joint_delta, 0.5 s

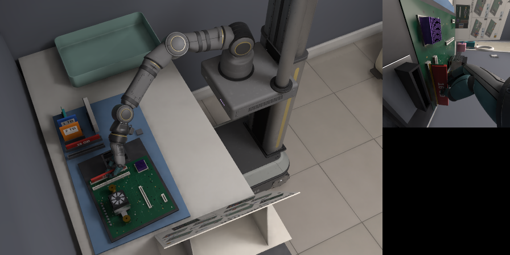R joints 11 74 52 57 -12 21 -106, 690 233 55, 68 4 -73, -5 100 1, 0, tips 9 35 103, 20 46 105, 5 48 106. Torso joints 516. Base. Camera 724 1065 1398, -23 -54 -81, -91 42 -2

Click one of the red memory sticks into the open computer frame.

R500492495495500517507500t512541468i495478487m498474483 T499 B500500500
